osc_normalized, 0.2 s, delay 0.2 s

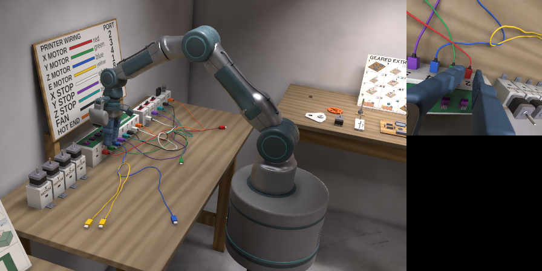R 665 26 924, 1 20 -98, 0 98 20, 21. Base. Camera -115 1342 1701, 26 -86 -43, -94 -33 7

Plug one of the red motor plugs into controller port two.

[0.020, 0.019, -0.125, 0.000, 0.000, 0.000, 0.54, 0.000, 0.000, 0.000]
